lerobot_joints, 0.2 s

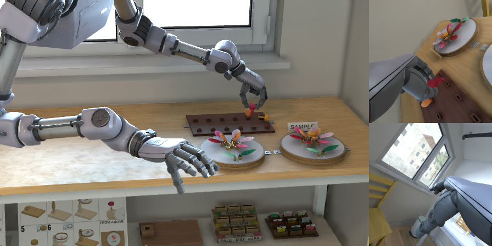R joints -32 2 134 137 29 -134, 406 -236 252, 67 -20 -71, 67 -25 70, 96, tips 15 -12 123, 26 105 124, 5 106 125, -16 106 122, -40 102 103. L joints -8 44 79 31 -37 10, 418 615 100, -1 13 -99, -98 -20 -2, 22, tips 15 -27 124, 22 -64 125, 5 -65 125, -12 -42 56, -28 -40 52. Torso joints 652. Base. Camera 668 -1424 930, -22 89 -41, 97 25 2
{"right_j1.pos": -31.9, "right_j2.pos": 2.5, "right_j3.pos": 133.9, "right_j4.pos": 137.2, "right_j5.pos": 28.5, "right_j6.pos": -133.9, "right_grip.pos": 100, "right_thumb_x.pos": 15.0, "right_thumb_y.pos": -12.0, "right_thumb_z.pos": 123.1, "right_index_x.pos": 25.9, "right_index_y.pos": 105.4, "right_index_z.pos": 124.4, "right_middle_x.pos": 5.0, "right_middle_y.pos": 106.3, "right_middle_z.pos": 125.3, "right_ring_x.pos": -16.1, "right_ring_y.pos": 106.2, "right_ring_z.pos": 121.7, "right_little_x.pos": -39.7, "right_little_y.pos": 102.0, "right_little_z.pos": 103.2, "left_j1.pos": -8.5, "left_j2.pos": 43.9, "left_j3.pos": 79.2, "left_j4.pos": 31.4, "left_j5.pos": -36.9, "left_j6.pos": 9.8, "left_grip.pos": 23, "left_thumb_x.pos": 14.5, "left_thumb_y.pos": -27.1, "left_thumb_z.pos": 124.1, "left_index_x.pos": 22.0, "left_index_y.pos": -63.9, "left_index_z.pos": 125.3, "left_middle_x.pos": 5.0, "left_middle_y.pos": -64.5, "left_middle_z.pos": 125.3, "left_ring_x.pos": -11.7, "left_ring_y.pos": -42.3, "left_ring_z.pos": 55.9, "left_little_x.pos": -27.6, "left_little_y.pos": -39.7, "left_little_z.pos": 51.7, "t1.pos": 651.9, "forward.pos": 0.0, "left.pos": 0.0, "turn_left.pos": 0.0}

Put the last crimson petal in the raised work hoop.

{"right_j1.pos": -31.8, "right_j2.pos": 2.5, "right_j3.pos": 133.9, "right_j4.pos": 137.2, "right_j5.pos": 28.6, "right_j6.pos": -133.9, "right_grip.pos": 100, "right_thumb_x.pos": 15.0, "right_thumb_y.pos": -12.0, "right_thumb_z.pos": 123.1, "right_index_x.pos": 25.9, "right_index_y.pos": 105.4, "right_index_z.pos": 124.4, "right_middle_x.pos": 5.0, "right_middle_y.pos": 106.3, "right_middle_z.pos": 125.3, "right_ring_x.pos": -16.1, "right_ring_y.pos": 106.2, "right_ring_z.pos": 121.8, "right_little_x.pos": -39.7, "right_little_y.pos": 102.0, "right_little_z.pos": 103.2, "left_j1.pos": -11.4, "left_j2.pos": 48.1, "left_j3.pos": 82.9, "left_j4.pos": 48.4, "left_j5.pos": -35.3, "left_j6.pos": -10.8, "left_grip.pos": 7, "left_thumb_x.pos": 16.5, "left_thumb_y.pos": -49.2, "left_thumb_z.pos": 117.1, "left_index_x.pos": 21.0, "left_index_y.pos": -54.1, "left_index_z.pos": 122.4, "left_middle_x.pos": 5.0, "left_middle_y.pos": -52.6, "left_middle_z.pos": 120.4, "left_ring_x.pos": -11.6, "left_ring_y.pos": -42.4, "left_ring_z.pos": 55.6, "left_little_x.pos": -27.5, "left_little_y.pos": -40.0, "left_little_z.pos": 51.1, "t1.pos": 651.8, "forward.pos": 0.0, "left.pos": -0.1, "turn_left.pos": 0.0}
